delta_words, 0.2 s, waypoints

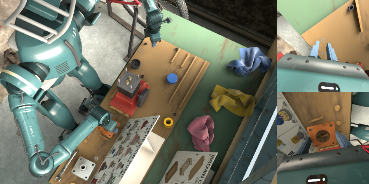R -151 1631 552, 9 99 10, -82 2 57, 81. L 62 1637 1004, 0 100 0, 26 0 -97, 25. Base. Camera 1696, -1 91 40, 100 1 0

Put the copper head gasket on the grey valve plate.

R right 10 up 110 away 20 tipaway 0 close 9 L right 0 B500500500
